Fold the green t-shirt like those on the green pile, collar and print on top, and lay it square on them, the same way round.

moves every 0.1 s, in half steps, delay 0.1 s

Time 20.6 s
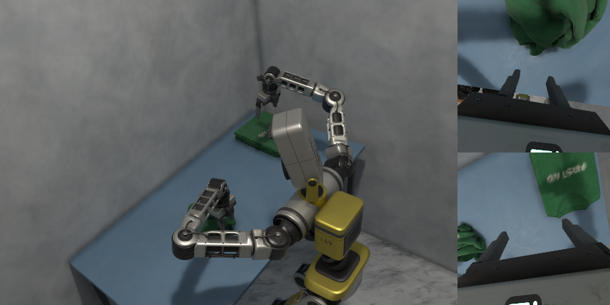C537 R516763662483597518574500567110e586732619 L462812533504600503562495578054e435753464

L497498497495502505500
L498498499
hold
hold
hold
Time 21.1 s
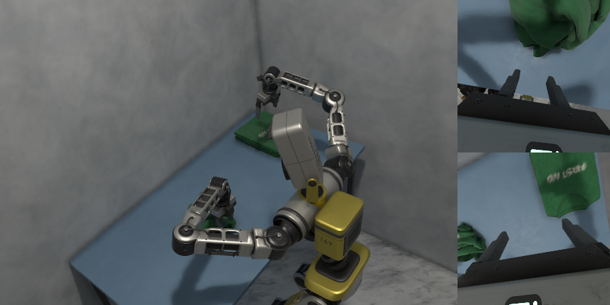C537 R516763662483597518574500567110e586732619 L462811532500600500564500577054e436750465

L496530509
L495560518
L494570523
L494568523
L493568521e498524530
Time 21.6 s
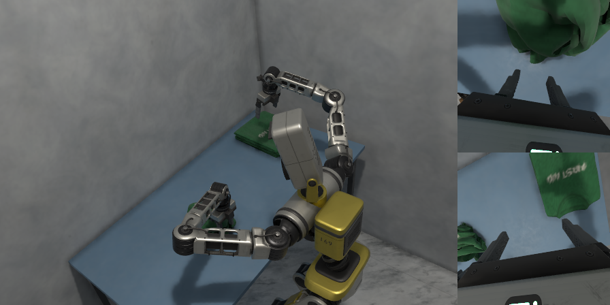C537 R516763662483597518574500567110e586732619 L460823536500600500564500577054e435755469

L495566518
L497558511
L499550504
L500546500
L500542500
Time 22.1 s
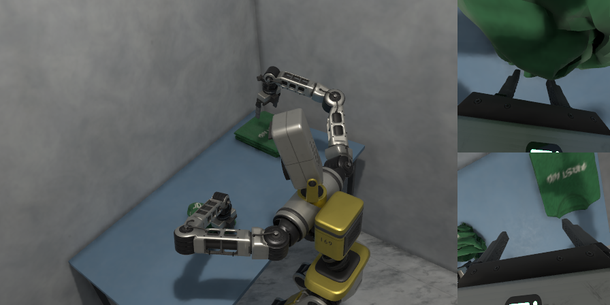C537 R516763662483597518574500567110e586732619 L459839539500600500564500577054e434762475

L500524500
hold
L500500500
hold
L500502500
L500506500
L500510500
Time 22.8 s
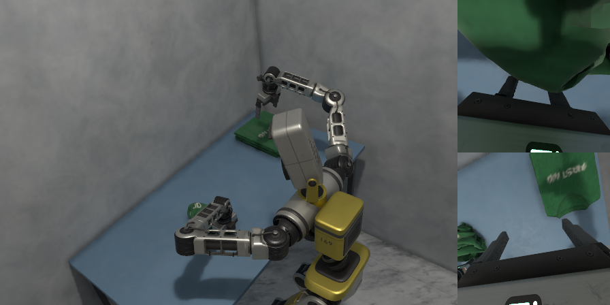C537 R516763662483597518574500567110e586732619 L459844539500600500564500577054e434765476

L500508500
hold
hold
L500504500
L500506500
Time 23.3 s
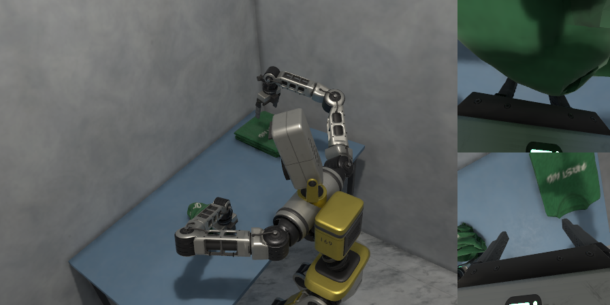C537 R516763662483597518574500567110e586732619 L459846539500600500564500577054e434766476

hold
hold
L500500500
hold
hold
L500504500
L500506500
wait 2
L500506500500498500492
hold
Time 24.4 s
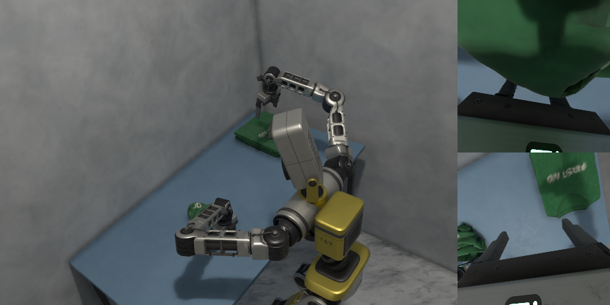C537 R516763662483597518574500567110e586732619 L459846539500600500564500577054e434767477

L500506500500500500500
hold
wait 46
L499506498500500500490
hold
hold
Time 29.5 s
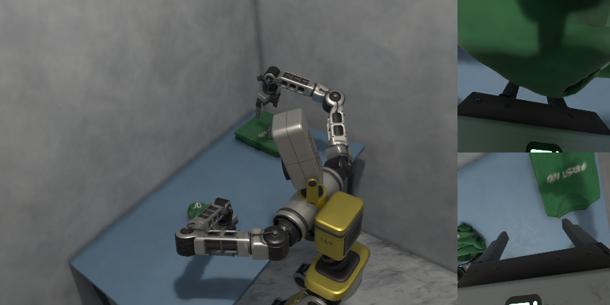C537 R516763662483597518574500567110e586732619 L460846539500600500564500577042e434767477

hold
L499504498500500500490
hold
hold
hold
L500504500500500500490
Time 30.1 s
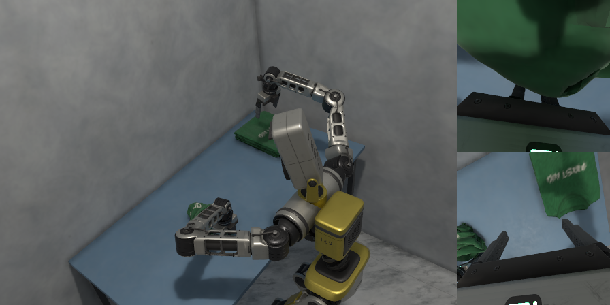C537 R516763662483597518574500567110e586732619 L459846539500600500564500577026e434767477

L500504500500500500490
hold
hold
L500502500500500500492
hold
hold
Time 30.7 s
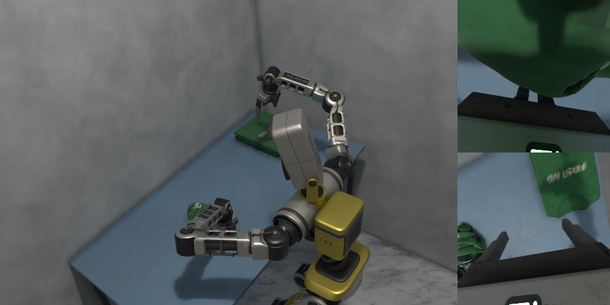C537 R516763662483597518574500567110e586732619 L459846539500600500564500577016e434767477

hold
L500502500500500500495
hold
hold
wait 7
L498486501
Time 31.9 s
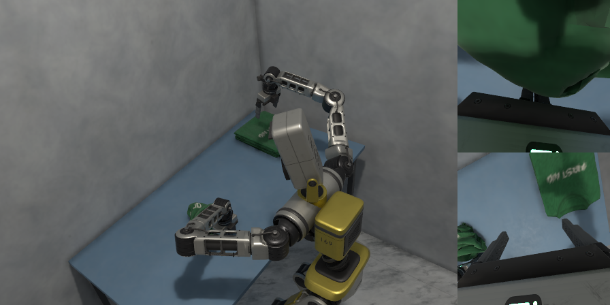C537 R516763662483597518574500567110e586732619 L459846539500600500564500577005e434767477

L498468501
L498460501
L500462500
L501460502
L499458502501500502500
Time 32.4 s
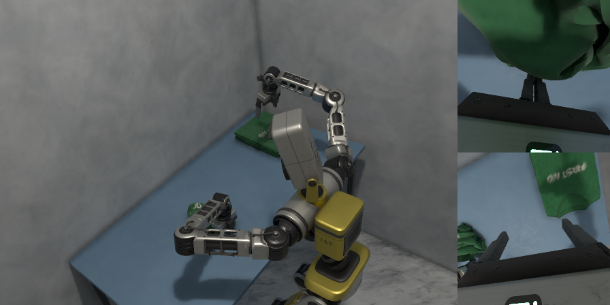C537 R516763662483597518574500567110e586732619 L459838539500600500564500577005e434763475

L497444503506500507500
L495430505510500512500e504458484
L494422508512500513500e506456484
L494422508512500513500e508458483
L493422506510500514500
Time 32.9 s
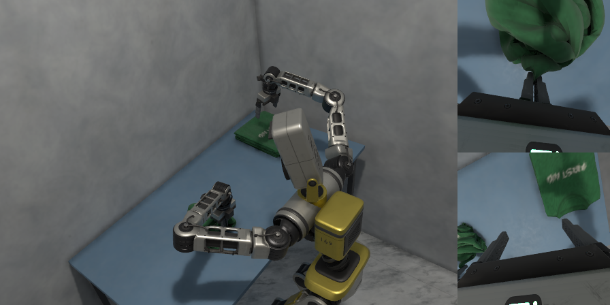C537 R516763662483597518574500567110e586732619 L458820541491599508564500577005e435754472

L494422508512498513500
L493422506513500515500
L493422506511500516500
L494420508512500513500
L494420508512500513500e513464488
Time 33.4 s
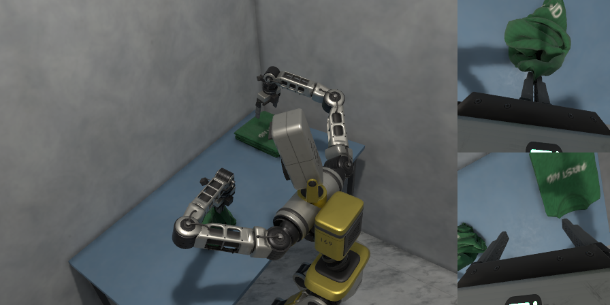C537 R516763662483597518574500567110e586732619 L456799543478596518564500577005e438744468

L493422506513500515500e516462489
L494422508513500515500e516464491
L494420508513500515500
L493426506510500514500
L497454503507500509500
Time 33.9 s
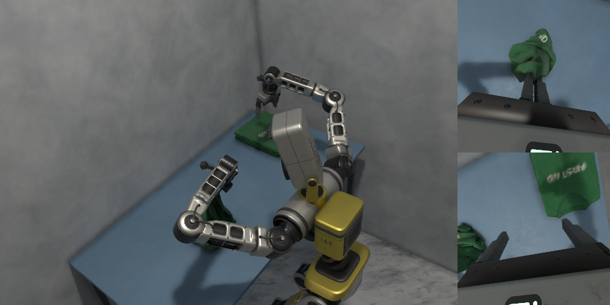C537 R516764662483597518574500567110e586732619 L455777545465589529564500577005e441735464

hold
hold
L500500500
hold
hold
